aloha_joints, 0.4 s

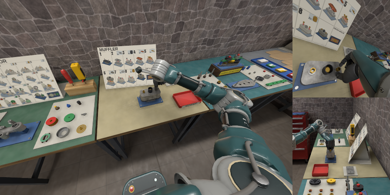R joints 62 51 -58 113 40 -100 78, 558 -220 116, 0 0 -100, 86 -51 0, 11, tips 15 28 125, 16 64 126, 6 43 75, -10 40 66, -21 39 59. Torso joints 689. Base. Head -16 49. Camera 129 -26 548, 63 -18 -75, -28 -96 0
[1.082, 0.895, -1.011, 1.973, 0.694, -1.737, 1.357, 0.11, 0.015, 0.028, 0.125, 0.016, 0.064, 0.126, 0.006, 0.043, 0.075, -0.010, 0.040, 0.066, -0.021, 0.039, 0.059, 0.689, 0.000, 0.000, 0.000, -0.280, 0.849]

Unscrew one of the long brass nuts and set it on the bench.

[1.064, 0.898, -1.017, 1.972, 0.679, -1.719, 1.363, 0.10, 0.015, 0.031, 0.125, 0.015, 0.061, 0.126, 0.006, 0.043, 0.074, -0.010, 0.040, 0.066, -0.021, 0.039, 0.060, 0.689, 0.000, 0.000, 0.000, -0.279, 0.848]
